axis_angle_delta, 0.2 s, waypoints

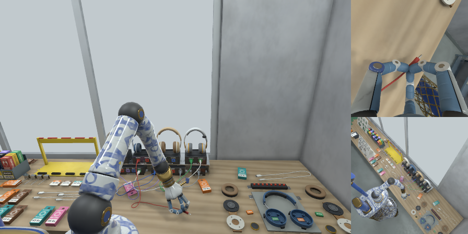R 379 -239 48, -22 -41 -88, -97 0 24, 3, tips 0 -10 133, 8 4 130, -7 6 133. Base. Camera -318 -284 784, 94 8 -33, 7 -100 -4

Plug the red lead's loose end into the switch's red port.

position: 1.2 -0.6 2.6; rotation: -0.30 0.15 0.94 6.1; gripper: 0.0; thumb: 0.0 0.4 -0.2; index: -0.1 0.0 0.0; middle: 0.5 -0.4 -0.4
base: 0.0 0.0 0.0
